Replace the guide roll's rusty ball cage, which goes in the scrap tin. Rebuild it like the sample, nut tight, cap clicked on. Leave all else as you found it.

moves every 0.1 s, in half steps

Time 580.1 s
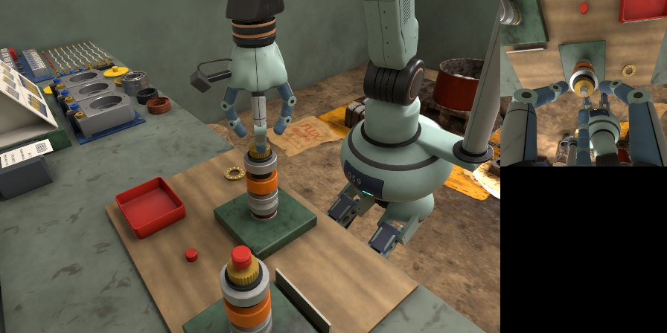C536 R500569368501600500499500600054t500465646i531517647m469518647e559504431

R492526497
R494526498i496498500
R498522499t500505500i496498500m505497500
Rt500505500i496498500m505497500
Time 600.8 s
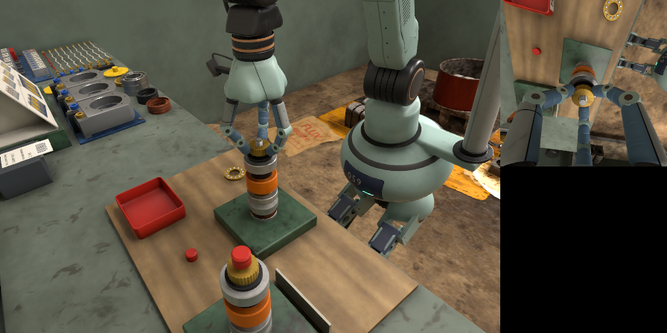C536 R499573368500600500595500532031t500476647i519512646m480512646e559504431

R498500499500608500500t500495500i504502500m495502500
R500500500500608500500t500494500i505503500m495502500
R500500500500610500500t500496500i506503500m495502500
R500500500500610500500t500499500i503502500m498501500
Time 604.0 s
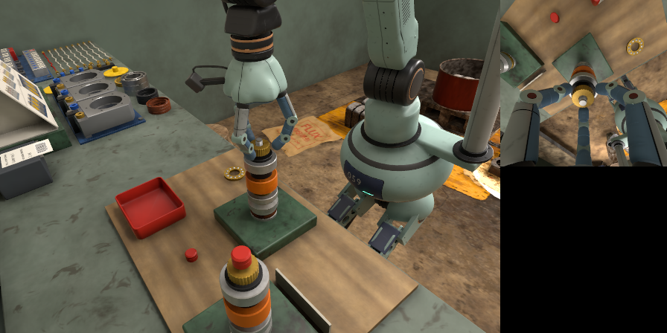C536 R499574368501600500548500588040t500473647i524514646m476514646e558504431

R500500500500484500500t500505500i496498500m504498500
R500500500500480500500t500505500i496498500m504498500
R502500501500478500500t500501500i496498500m504498500
R502500501500476500500i496498500m499500500
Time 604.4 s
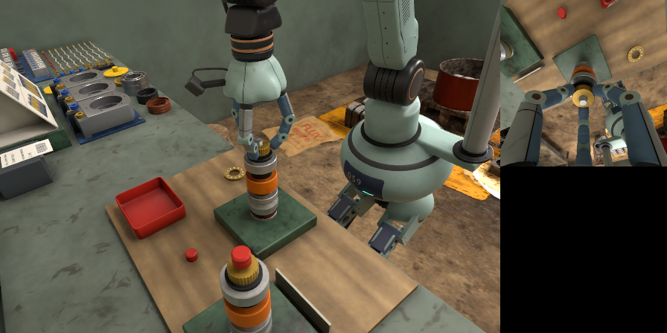C536 R499574368501600500537500593033t500476647i521512647m479513647e559504431

R500500500500466500500t500502499i499499500m501499500
R500500500500448500500t500510496i491494496m509495496
R500500500502422501500t500516494i485490492m517490492
R500498500502402501500t500516493i484489491m518490491
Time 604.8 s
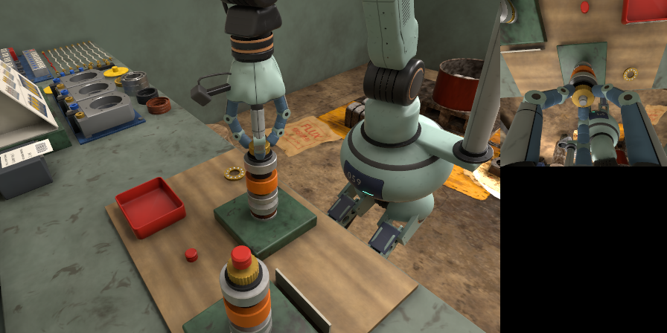C536 R499574368500600500488500599030t500477647i519512646m480511646e558504431

R500498500500392500500t500516493i483489490m518490491
R499498502500386500500t500517492i482488489m519489490
R501498503500390500500t500518492i480486488m521488489
R501498503500390500500t500520491i478486487m523487487
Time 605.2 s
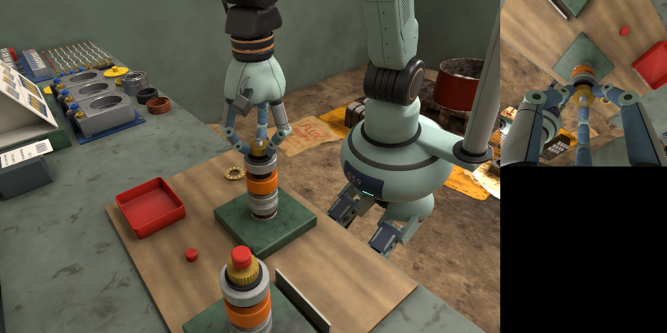C536 R499574368500600500425500566029t500477646i519511646m480511646e558504431

R499498502500390500500i478486486
R499498502500388500500m522486487
R499498502502390501500
R501498503501386503500
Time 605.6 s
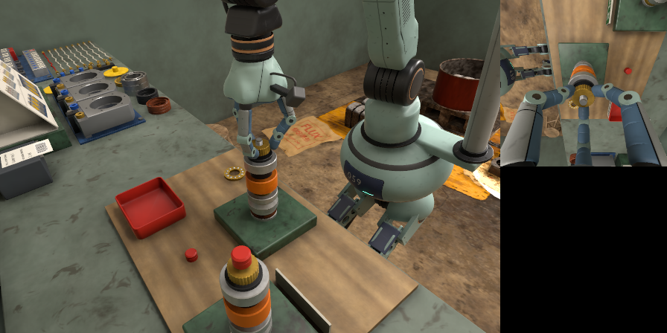C536 R499574368500600500401500490029t500477646i519511646m481511646e558504430

R501498503500388500500
R499498502500390500500
R499498502502390501500
R499498502502386501500
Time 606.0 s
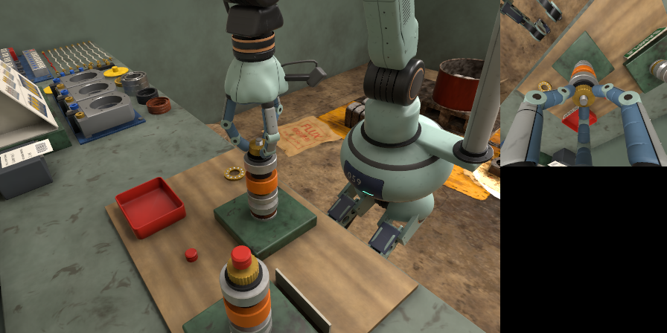C536 R499573368500600500449500414029t500478646i519512646m481512646e559504431

R499498502500388500500
R499498502500388500500
R499498502502388501500
R499498502502388501500
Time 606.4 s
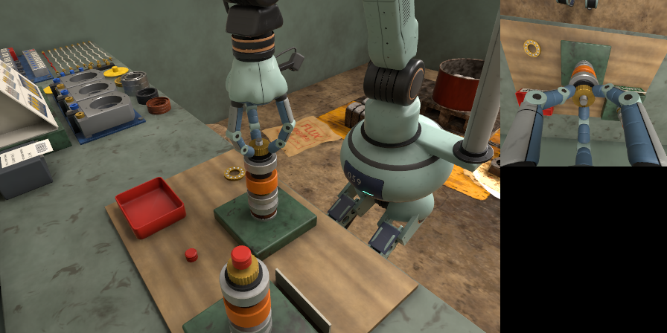C536 R499573368500600500530500405029t500478646i519512646m481512646e559504431

R499498502500390500500
R499498502500390500500
R499498502499388502500
R499498502499388502500i478484486m522485487
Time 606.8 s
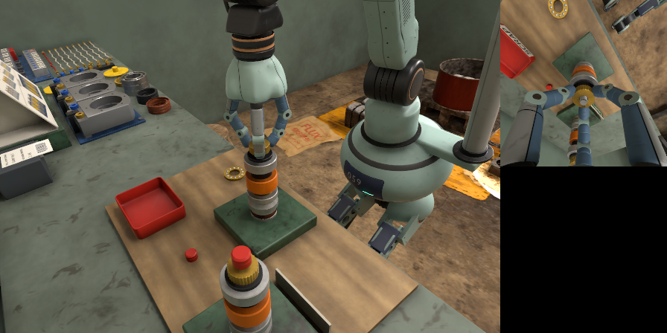C536 R499573368500600499591500458029t500478646i519512646m480512646e559504431

R499498502502390501500
R500498500502388501500
R500498500500388500500
R499498502500396500500
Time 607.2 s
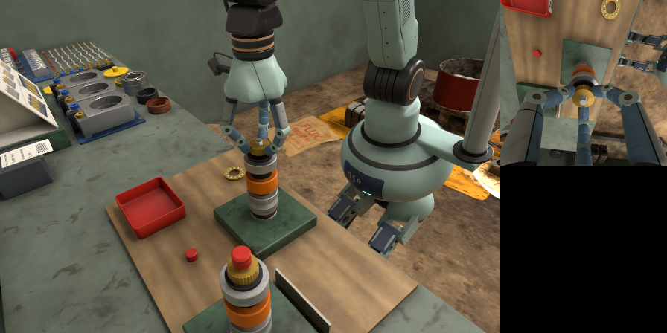C536 R499573368500600499593500538029t500478646i519511646m480511646e559504431

R499498502500432500500
hold
R500498500
hold
R500498500500502500500t500515494i483488491m517489491
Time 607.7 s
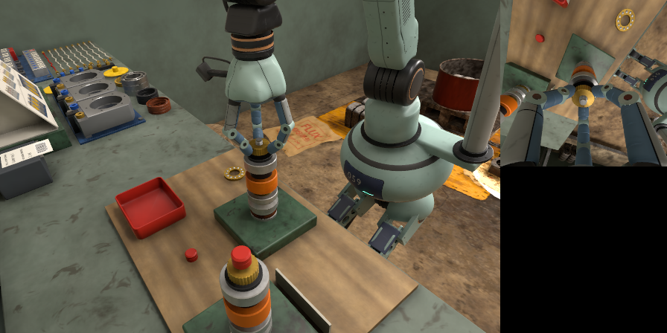C536 R499573368500600499583500555029t500477646i519511646m480511646e559504431

R500498500500516500500t500505498i494496497m506496497
R500498500500534500500t500499500i501501500m499500500
R500500500500566500500t500497500i502502500m497501500
R500500500500594500500t500495500i504503500m496502500
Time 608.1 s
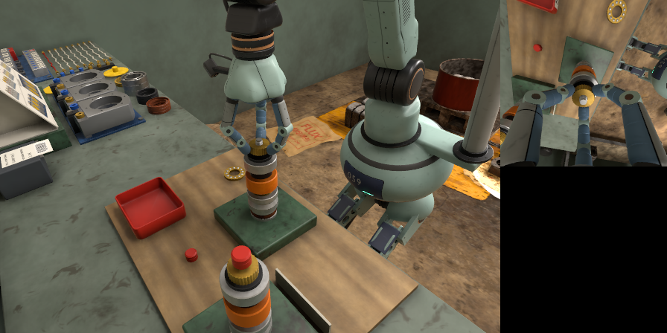C536 R499573368500600499595500530033t500475647i521512646m479513647e559504431

R500500500500604500500t500494500i505503500m495502500
R500500500500608500500i505503500m495502500
R500500500500610500500t500498500i503501500m498501500
R500500500500610500500
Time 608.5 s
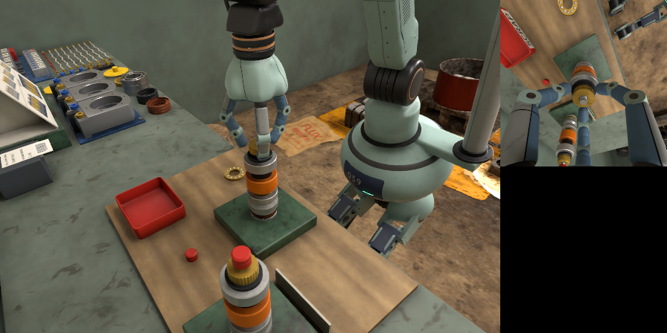C536 R499573368500600500588500453044t500470647i526515646m474515647e559504431

R500500500498610499500
R500500500498608499500
R499500502500610500500
R500500500501608498500
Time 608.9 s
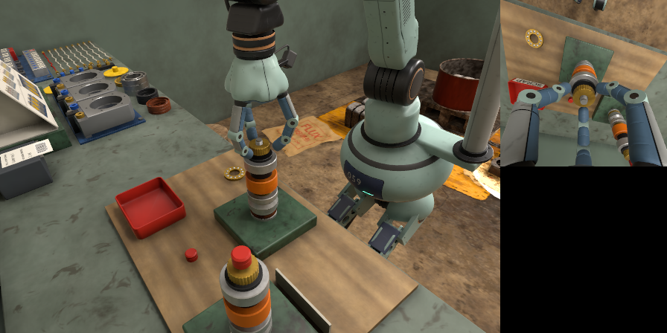C536 R499573368499600500527500404044t500470647i526515646m474515647e559504431

R500500500498610499500
R498500499498610499500
R500500500500608500500
R500502500500608500500
